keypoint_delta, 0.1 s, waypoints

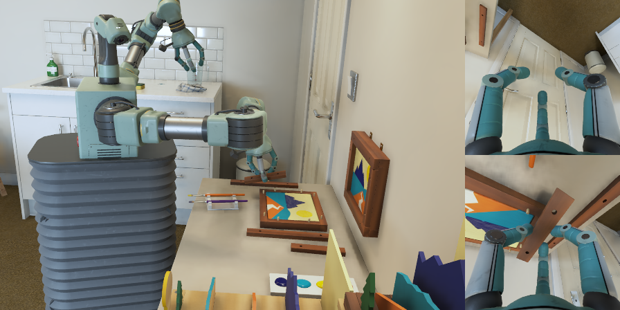R 128 513 1367, 26 96 15, 7 -17 98, 31, tips 0 -26 147, 18 12 145, -18 13 145. L -145 201 1705, 37 91 17, -84 24 49, 47, tips 0 32 147, 27 -16 146, -27 -16 146. Base. Camera 593, 1 31 95, 100 -4 0

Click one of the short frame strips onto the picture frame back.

R586506474460503496457514469t500506498i497496498m503496499 L500500502504500496496502501t500501499i500500500m500500500 B500500500
